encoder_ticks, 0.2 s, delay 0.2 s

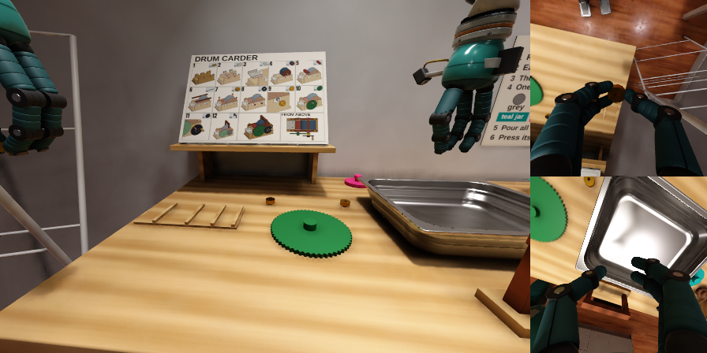R joints 86 86 -69 95 100 -92 106, 461 -404 1041, 2 -3 -100, 21 -98 3, 34, tips 0 -26 145, 12 25 147, -12 25 147. L joints 101 68 -77 102 -75 90 137, 459 208 1061, 2 -1 -100, 15 99 -1, 13, tips 0 15 145, 12 -15 146, -12 -15 146. Torso joints 482. Base. Head -12 17. Camera 200 -19 1083, 94 -19 -30, -20 -98 0
3025,3025,1266,3123,3182,998,3258,34,0,-26,145,12,25,147,-12,25,147,3201,2821,1174,3205,1195,3071,3610,13,0,15,145,12,-15,146,-12,-15,146,482,0,0,2048,1915,2244

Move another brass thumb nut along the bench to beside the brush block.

3026,2992,1274,3120,3167,1003,3160,34,0,-26,145,12,26,147,-12,25,147,3201,2821,1174,3204,1196,3071,3608,0,0,-4,137,12,0,139,-12,1,140,482,0,0,2048,1913,2244
